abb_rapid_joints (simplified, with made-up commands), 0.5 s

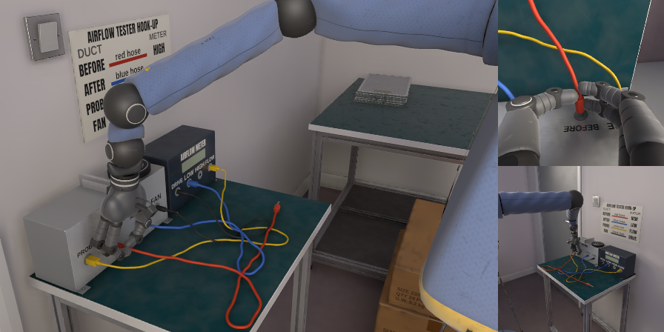R joints 92 -2 -115 77 -62 1 72, 810 207 54, 12 5 -99, -14 99 3, 3, tips 0 -16 159, 15 4 161, -15 14 161. Torso joints 751. Camera 17 696 685, 59 -69 -42, -76 -65 1
MoveAbsJ [92.1,-1.9,-114.7,76.7,-62.2,0.8,72.0], v10, fine, tool0;
g_MoveTo 2.7;
Set_thumb [0.0,-16.0,158.9];
Set_index [15.2,4.2,160.7];
Set_middle [-15.2,14.3,160.6];
Set_torso [751.4];

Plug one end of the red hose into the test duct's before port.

MoveAbsJ [91.6,-3.3,-114.9,71.5,-62.2,2.8,68.9], v50, fine, tool0;
g_MoveTo 0.0;
Set_thumb [0.0,-1.5,150.7];
Set_index [15.2,-7.1,153.2];
Set_middle [-15.2,1.1,154.3];
